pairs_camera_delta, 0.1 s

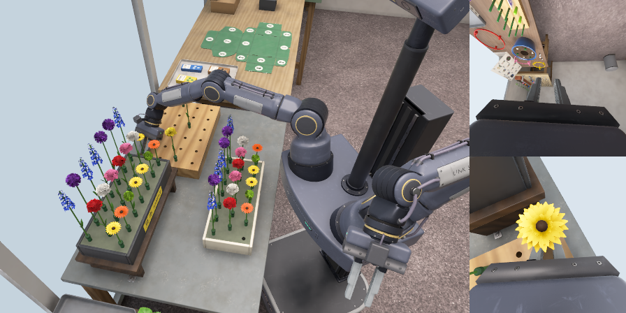R -383 -20 1469, -32 91 26, -85 -40 34, 16. L 239 267 672, -29 95 8, 92 30 -26, 26. Base. Camera 1914, 1 -66 -75

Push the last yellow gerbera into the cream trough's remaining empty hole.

R: position x=+0 y=+0 z=+0 grip=-3 | L: position x=+0 y=+0 z=+0 | base forward=+0 left=+0 turn_left=+0.0
